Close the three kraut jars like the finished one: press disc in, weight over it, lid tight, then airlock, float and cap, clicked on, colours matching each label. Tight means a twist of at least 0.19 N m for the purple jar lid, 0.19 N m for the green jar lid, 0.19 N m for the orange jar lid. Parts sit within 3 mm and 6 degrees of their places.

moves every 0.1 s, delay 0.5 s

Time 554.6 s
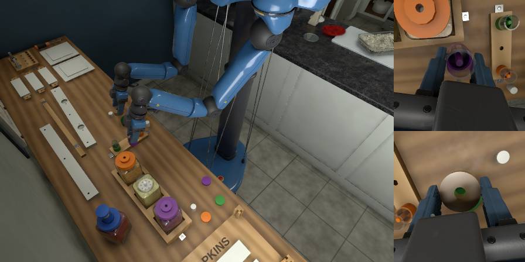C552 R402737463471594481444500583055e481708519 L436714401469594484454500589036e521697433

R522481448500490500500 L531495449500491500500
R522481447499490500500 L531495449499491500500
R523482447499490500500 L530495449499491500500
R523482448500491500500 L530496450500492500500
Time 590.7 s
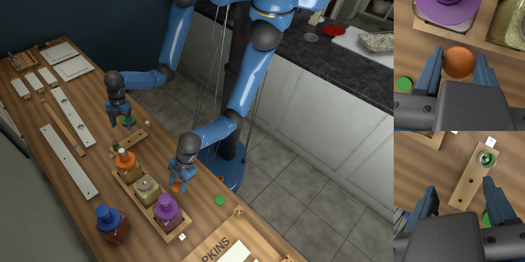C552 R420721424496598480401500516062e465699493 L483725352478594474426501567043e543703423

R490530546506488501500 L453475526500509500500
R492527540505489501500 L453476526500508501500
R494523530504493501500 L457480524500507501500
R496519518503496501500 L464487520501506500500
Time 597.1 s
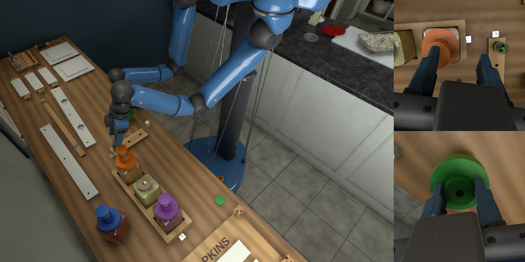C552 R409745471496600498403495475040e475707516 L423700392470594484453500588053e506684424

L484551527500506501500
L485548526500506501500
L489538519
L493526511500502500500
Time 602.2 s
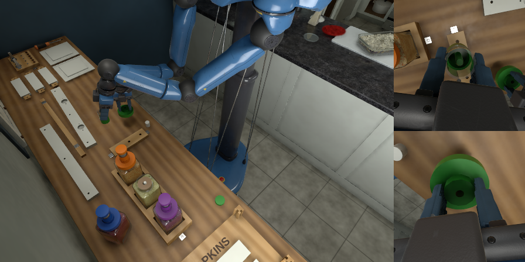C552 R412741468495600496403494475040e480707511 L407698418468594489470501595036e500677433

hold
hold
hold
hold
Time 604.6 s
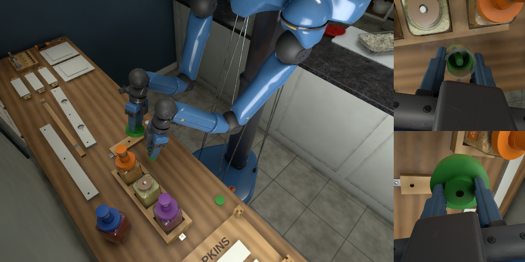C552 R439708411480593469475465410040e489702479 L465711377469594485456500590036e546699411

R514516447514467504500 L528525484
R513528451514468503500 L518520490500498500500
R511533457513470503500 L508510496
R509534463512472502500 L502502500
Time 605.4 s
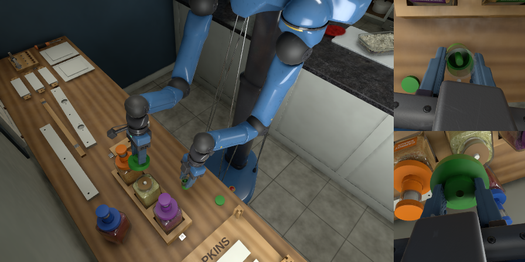C552 R451707365492598479569491428040e484681445 L494734361471594482447500585036e570707417

hold
hold
hold
hold
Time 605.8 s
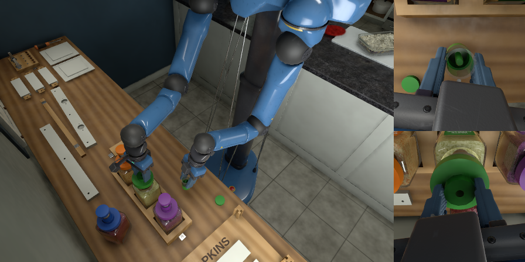C552 R453716358498600495581499442040e483670436 L494734361471594482447500585036e571707417

R500500500501500500500
R501500499 L501500499
hold
hold
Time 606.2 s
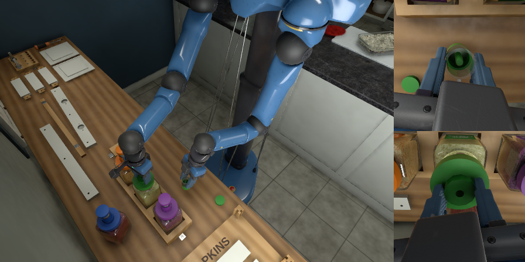C552 R453718357500600500582500443040e482664432 L494734361471594482447500585036e570707417

L500499500
hold
hold
R500503500
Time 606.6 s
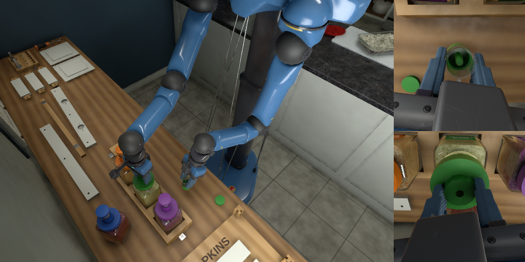C552 R453718357500600501582500443040e482663432 L494734361471594482447500585036e570707417

R501506501
R501507501499500500500
R500509500
R500509500
R500506500
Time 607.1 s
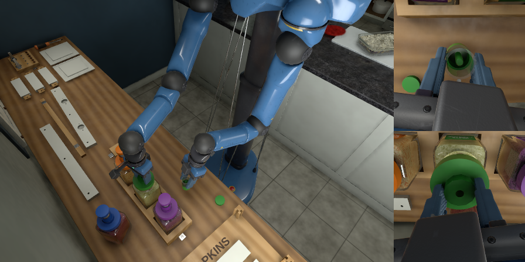C552 R453718357500600500582500443040e482663432 L494734361471594482447500585036e570707417

R500503500
R500502501
hold
hold
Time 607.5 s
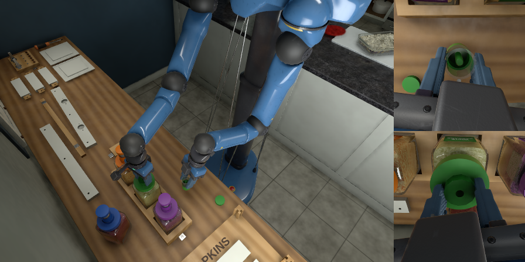C552 R453722357500600500582500443040e482664432 L494734361471594482447500585036e570707417

R500502501500523500500 L509500491
R500502501500546500500 L517500481
R500502501500553500500 L519500479
R500502501500554500500 L517500482
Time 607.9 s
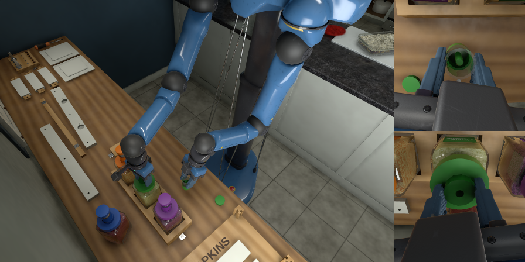C552 R454722357500600500582500443040e482664432 L494734361471594482447500585036e570707417

R500502501500555500500 L510500490
R500502501499555500500
R500502501499554500500 L500499500
R500503501499554500500
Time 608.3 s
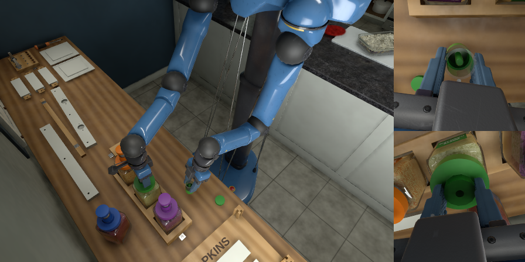C552 R454722357500600500550500413040e482664432 L499734356471594482447500585036e571707416

R500503501499554500500
R500503501499554500500
R500503501499555500500
R500503501500555500500 L500500500
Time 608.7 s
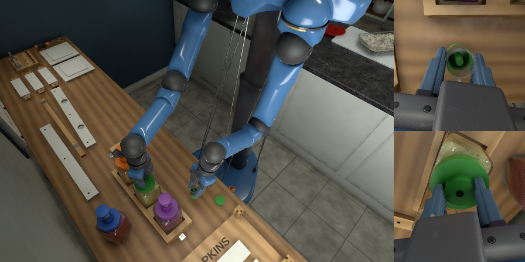C552 R454723357500600500460500408040e482663432 L502734352471594482447500585036e572707416

R500502501500554500500
R500502501500554500500
R500502501500555500500
R500502501500555500500
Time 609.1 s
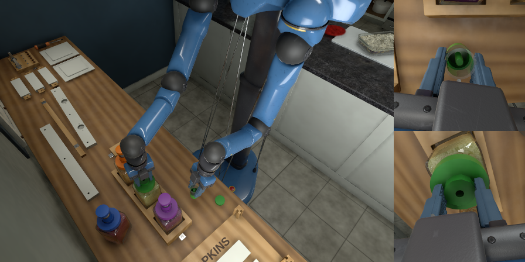C552 R453723357500600500410500457040e482663432 L503734352471594482447500585036e572707415

R500502501500554500500
R500502501500554500500
R500501501500555500500
R500501501500555500500
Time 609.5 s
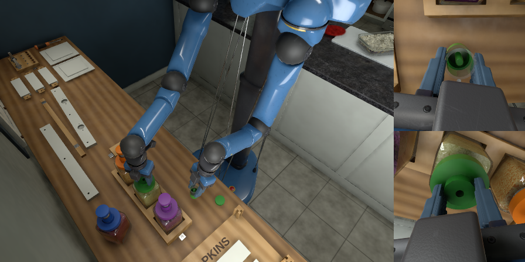C552 R453723357500600500407500537040e482663432 L503734352471594482447500585036e572707415

R500501501500554500500
R500501501500553500500
R500501501500554500500
R500501501500554500500
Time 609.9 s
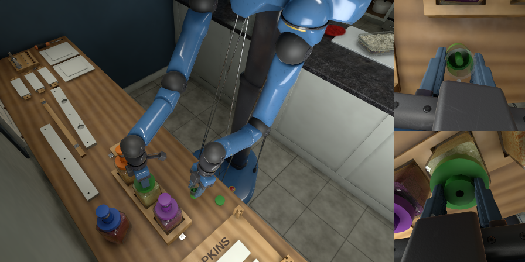C552 R453723357500600500475500597040e482663432 L503734352471594482447500585036e572707415

R500500501500554500500
R500500501500554500500
R500500501500553500500
R500500501500550500500
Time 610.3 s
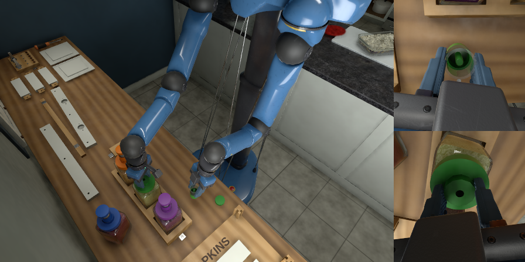C552 R453723357500600500545500589040e482663432 L503734352471594482447500585036e572707415

R500500501500531500500
hold
R500500501500502500500
hold
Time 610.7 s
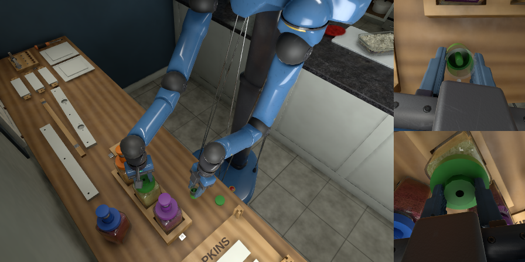C552 R453723357500600500596500527040e482663432 L503734352471594482447500585036e572707415

hold
R500500501500499500513
hold
hold
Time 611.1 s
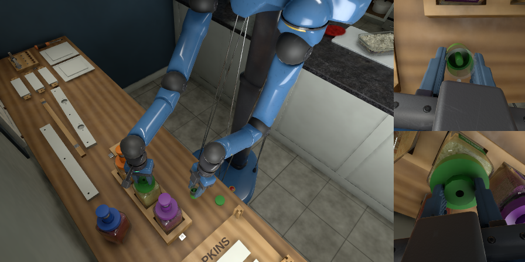C552 R453723357500600500600500490040e482663432 L503734352471594482447500585036e572707415

hold
hold
hold
R501500499500497500500
R501500499500477500500
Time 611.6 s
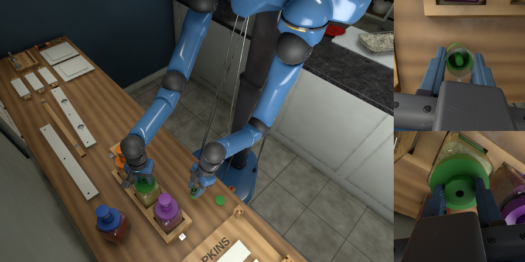C552 R453723357500600500599500490040e482663432 L503734352471594482447500585036e572707415

R500499500500456500500
R500499501500447500500
R500499501500446500500
R500500500500446500500
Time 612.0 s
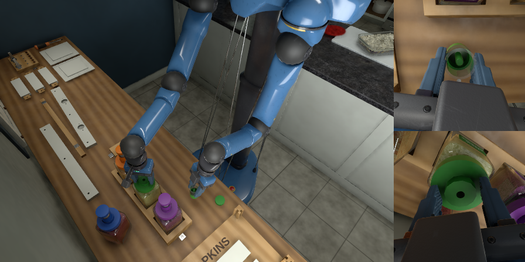C552 R453723358500600500599500490053e482664432 L502734352471594482447500585036e572707415

R500500500500445500500
R500500500500445500500
R500500500500446500500
R500499500500446500500
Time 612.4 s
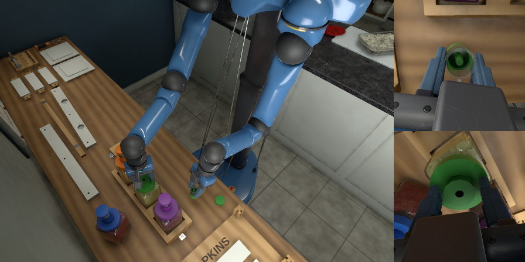C552 R454723357500600500590500544053e482663432 L502734352471594482447500585036e572707415

R500499500500446500500
R500500501500446500500
R500500501500445500500
R500500500500445500500
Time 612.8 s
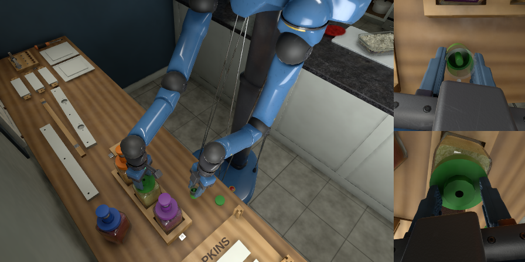C552 R453723357500600500527500596053e482664432 L502734352471594482447500585036e572707415

R501500500501446500500
R501499500501446500500
R500499500500445500500
R500500500500445500500
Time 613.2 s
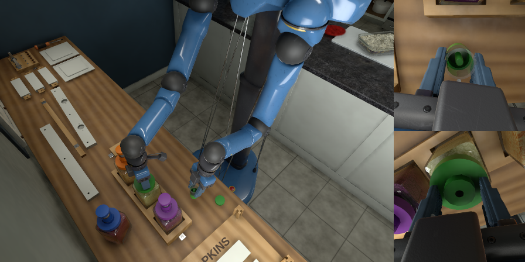C552 R453723357500600500447500585053e482664432 L502734352471594482447500585036e572707415

R500500501500446500500
R500499500500446500500
R500500500500449500500
R500500500500469500500
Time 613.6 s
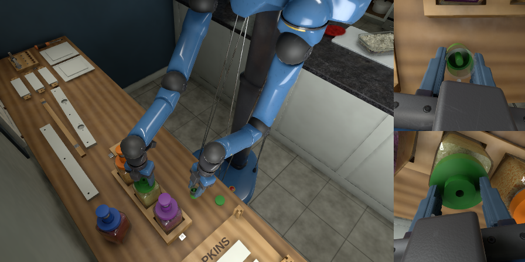C552 R454723357500600500400500507053e482663432 L502734352471594482447500585036e572707415

R500500501500490500500
R500499500
R500499500500500500472
hold
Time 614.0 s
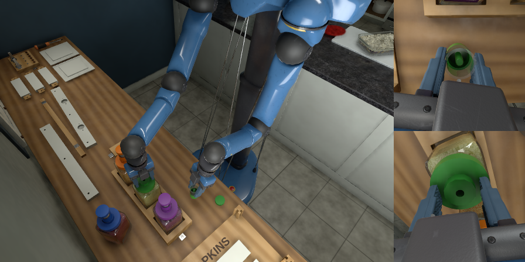C552 R453723357500600500421500439053e482663432 L502734352471594482447500585036e572707415

hold
hold
hold
hold
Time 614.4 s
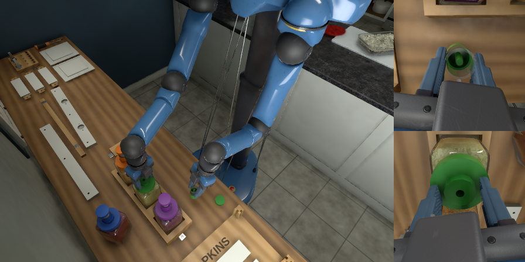C552 R453723357500600500441500419053e482663432 L502734352471594482447500585036e572707415

hold
hold
R501500501500521500500
R501500501500543500500
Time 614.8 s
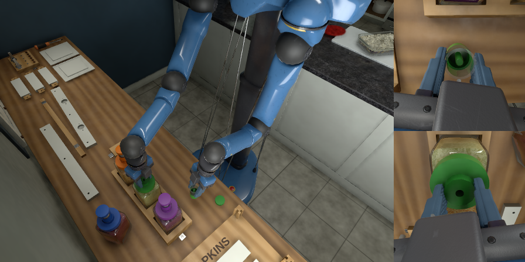C552 R453723357500600500441500419039e482663432 L502734352471594482447500585036e572707415

R500500501500549500500
R500500500500549500500
R500500500500550500500
R500500500500550500500
R500500500500549500500
R500500500500550500500
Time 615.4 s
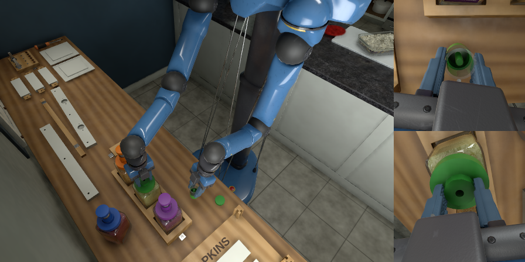C552 R453723357500600500409500458039e482664432 L502734352471594482447500585036e572707415

R500500500500550500500
R500500501500550500500
R500500501500550500500
R500500501500549500500
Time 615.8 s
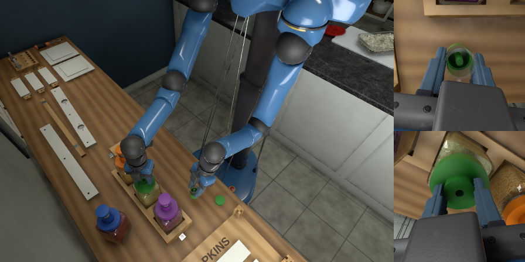C552 R454724357500600500405500532039e482663432 L503734352471594482447500585036e572707415

R500500501500549500500
R500500501500550500500
R500500501500550500500
R500500501500550500500
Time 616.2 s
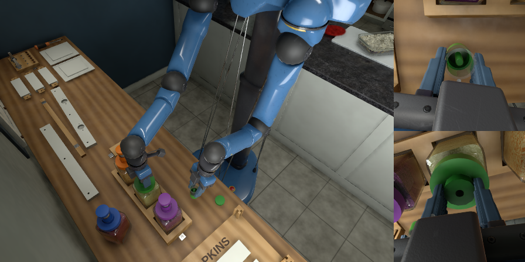C552 R454724357500600500446500584039e482663432 L503734352471594482447500585036e572707415

R500500501500550500500
R500500501500548500500
R500500501500539500500
R500500501500529500500
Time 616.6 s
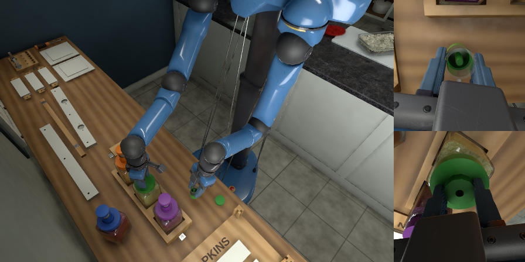C552 R454724357500600500528500596039e482664432 L503734352471594482447500585036e572707415

R500500501500521500500
R500500501500516500500
R500500501500509500500
R500499501500504500500
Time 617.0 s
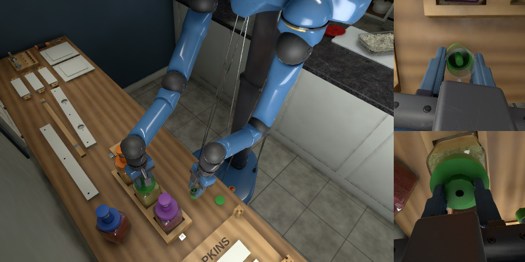C552 R453724357500600500583500556039e482664432 L502734352471594482447500585036e572707415

hold
hold
R500499501500503500515
hold
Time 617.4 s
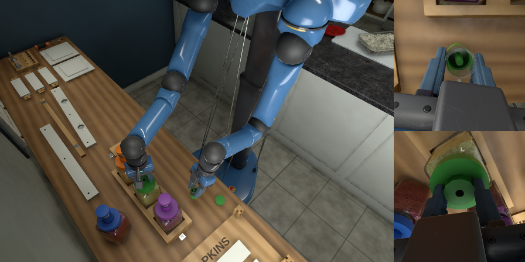C552 R454724357500600500593500537039e482664432 L503734352471594482447500585036e572707415

hold
hold
hold
hold
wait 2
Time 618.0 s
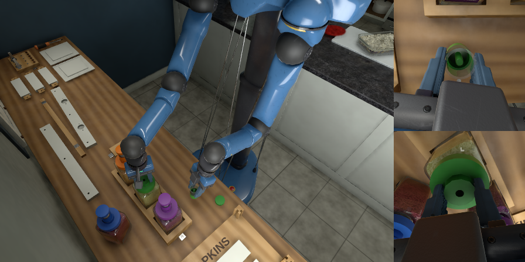C552 R454724357500600500593500536039e482664432 L502734352471594482447500585036e572707415

hold
hold
hold
R501499500
hold
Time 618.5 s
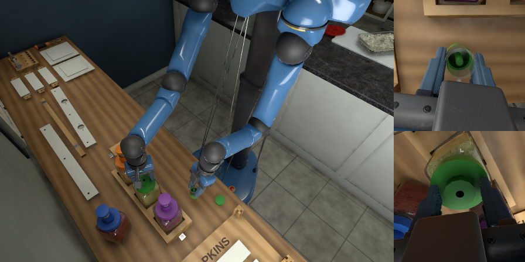C552 R453724357500600500594500534054e482664432 L502734352471594482447500585036e572707415

hold
R500500500
R500498500
R500486501498500501500
R500475503495499502488
R498474514493495504500
R496476525494491505500
R494481537495486507500 L494495502
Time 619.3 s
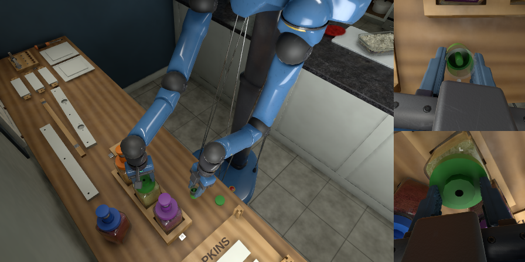C552 R454724357500600500594500534054e482664432 L502734352471594482447500585036e572707415

R492487546496481509500 L485488503
R491494553498478511500 L474481503
R490500558499477514500 L462473504
R490509560503475514500 L454466505
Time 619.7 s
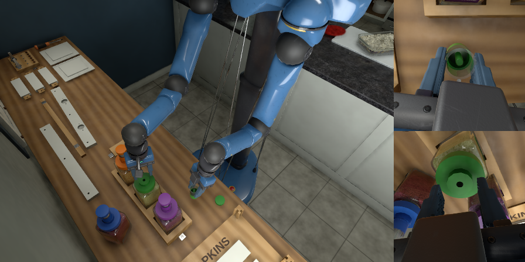C552 R453714361496600492592507539042e483672437 L502734352471594482447500585036e572707415

R490519559508475513500 L451464505500501500500
R491527556512475510500 L451464506
R491531554515475507500 L451464506
R491532553516474505500 L453467505
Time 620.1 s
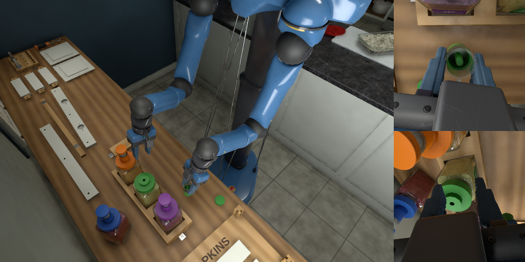C552 R450709382485597483575523562042e487688453 L494728353471594482447500585036e567706412

R491532552515474504500 L456475505
R492532552513474503500 L465488504
R492532553511473501500 L479505502
R492531553508473501500 L491513501
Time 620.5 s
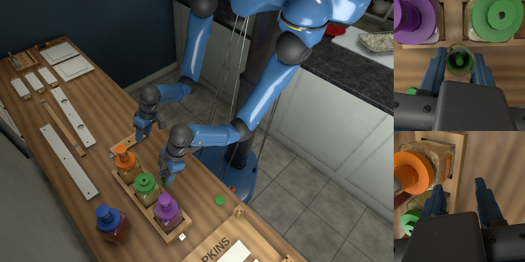C552 R446718407474596486541524588042e493701474 L472712355471594482448500585036e549699404

R493531552503473503500 L498508501
R494530550500474504500
R494528548499475505500
R494525540499479505500
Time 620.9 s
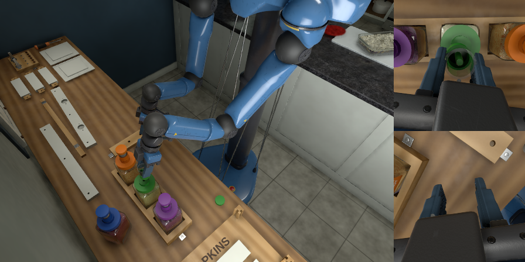C552 R442733430473596495501505600042e500707491 L454704357471594482448500585036e533689400

R495522527499487503500
R497516515500493501500
R499508506
hold
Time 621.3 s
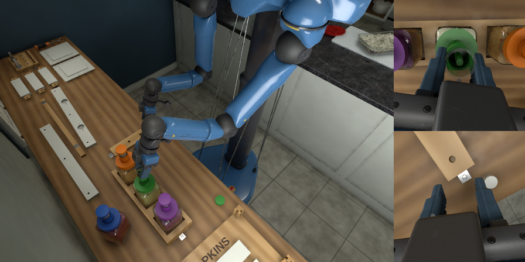C552 R438746453472595488461501592042e513709508 L453707357471594482448500585036e533689401

hold
hold
R500499500
hold
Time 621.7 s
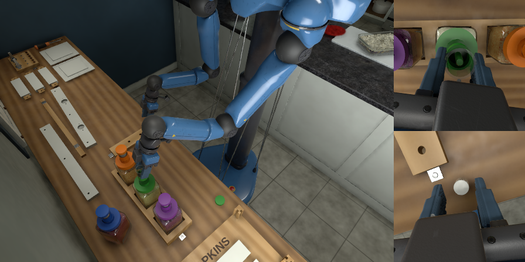C552 R437755464472594481445500584042e523708513 L453707357471594482448500585036e533689401

R499499500
hold
R499500500
hold
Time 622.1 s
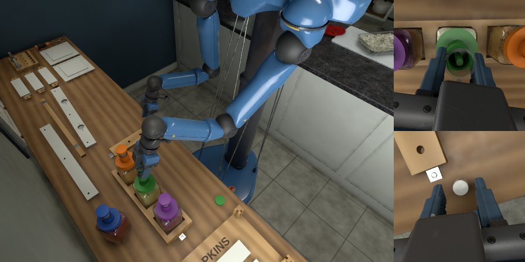C552 R437755464471594482445500584042e523708513 L453707357471594482448500585036e533689401

hold
R501505500 L500502500
R501511500 L500506500
R501511500 L500510500500499500500
R500508500 L501512500
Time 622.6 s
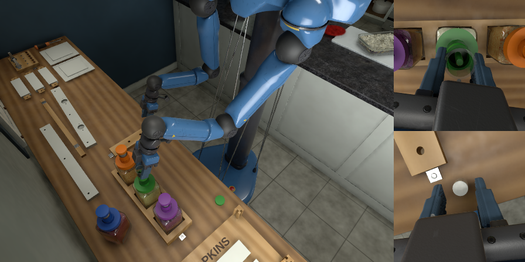C552 R436755464472594482445500584042e523708513 L453708357471594482448500585036e533689401

R500506500 L500510500
R500506500 L500506500
L500503501
hold
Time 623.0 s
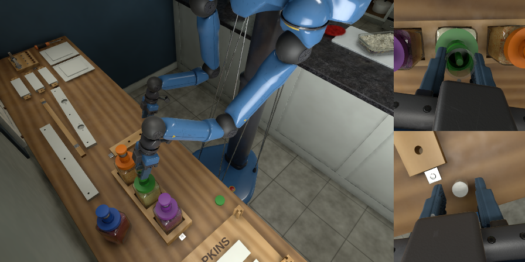C552 R436757464472594482445500584042e523708513 L453709357471594482448500585036e534689401

hold
hold
L500505499
L499510499
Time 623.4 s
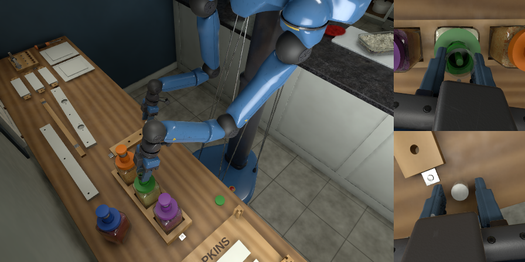C552 R436761464471594482445500584042e523708513 L453713357471594482447500585036e535691402

L499514498
L498518498
R498501498500500500500 L498522497
L497523497
L497524497
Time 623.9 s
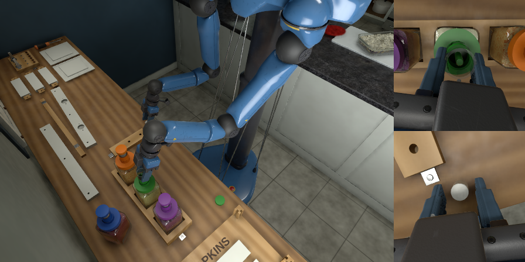C552 R437761464471594482445500584042e523708513 L453713357471594482447500585036e535691402

L497523497
L498517498
L499510499
L500504500
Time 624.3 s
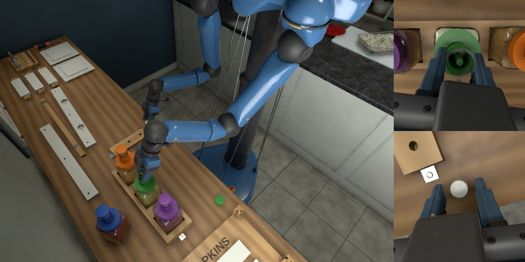C552 R437760464471594481445500584042e523707513 L453713357470593481447500585036e535690401

L500498501
L501497501
hold
L501497501
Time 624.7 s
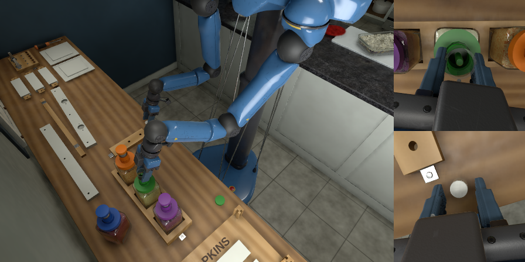C552 R437761464471594481445500584042e523708513 L453713357469593481447500585036e535691402

hold
hold
L501498501
R500500501500500500478 L501499501500501499516
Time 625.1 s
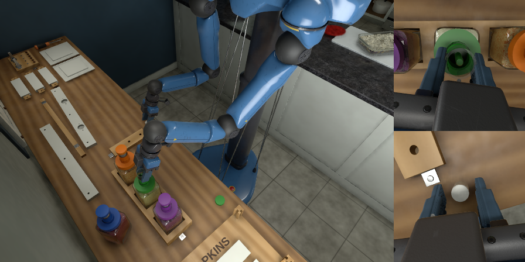C552 R436761463471594481445500584042e523708513 L453713357470594481447500585036e535691402

hold
hold
hold
hold
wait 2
